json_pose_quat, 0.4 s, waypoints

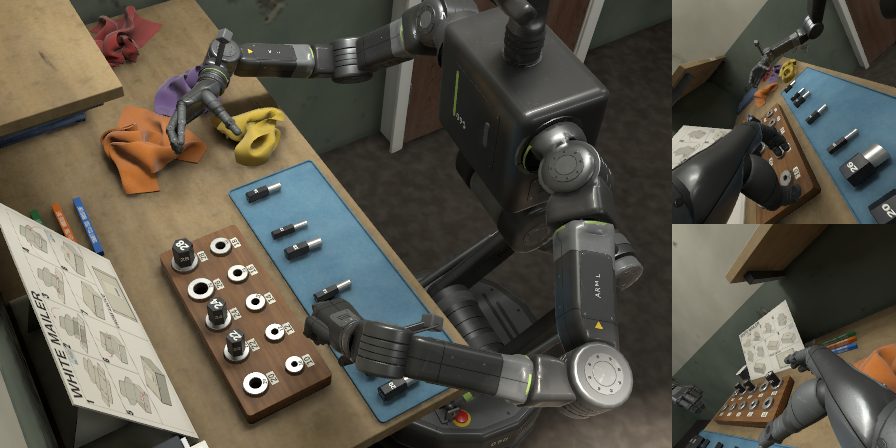R 521 -256 147, -5 97 -23, 99 9 14, 96, tips 15 -12 123, 21 106 124, 4 106 125, -13 107 122, -28 104 102. L 461 251 113, 10 -16 -98, -8 98 -16, 50, tips 15 -14 124, 24 -79 125, 6 -79 126, -10 -40 66, -22 -39 60. Base. Camera 752 881 1227, -27 -59 -76, -92 38 3
{"right": {"position": [0.521, -0.256, 0.147], "rotation": [0.420, -0.496, -0.606, -0.459], "gripper": 0.096, "thumb": [0.015, -0.012, 0.123], "index": [0.021, 0.106, 0.124], "middle": [0.004, 0.106, 0.125], "ring": [-0.013, 0.107, 0.122], "little": [-0.028, 0.104, 0.102]}, "left": {"position": [0.461, 0.251, 0.113], "rotation": [0.048, -0.045, 0.995, -0.081], "gripper": 0.050, "thumb": [0.015, -0.014, 0.124], "index": [0.024, -0.079, 0.125], "middle": [0.006, -0.079, 0.126], "ring": [-0.010, -0.040, 0.066], "little": [-0.022, -0.039, 0.060]}, "base": [0.000, 0.000, 0.000]}

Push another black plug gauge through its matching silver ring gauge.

{"left": {"position": [0.398, 0.310, 0.095], "rotation": [-0.195, -0.043, 0.971, -0.133], "thumb": [0.016, -0.014, 0.124], "index": [0.024, -0.078, 0.125], "middle": [0.006, -0.079, 0.125], "ring": [-0.010, -0.040, 0.065], "little": [-0.021, -0.039, 0.060]}}
